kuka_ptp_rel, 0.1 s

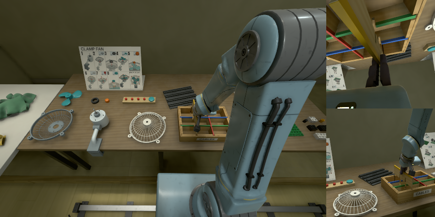R joints -8 17 -5 141 -13 -3 18, 453 20 120, 42 1 -91, -1 100 1, 4. Torso joints 510. Camera 17 186 674, 65 1 -76, 2 -100 0

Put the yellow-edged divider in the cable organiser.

PTP_REL {A1 0.64, A2 0.16, A3 0.70, A4 -0.22, A5 -0.38, A6 0.62, A7 -0.10}
GRIP(0.0)
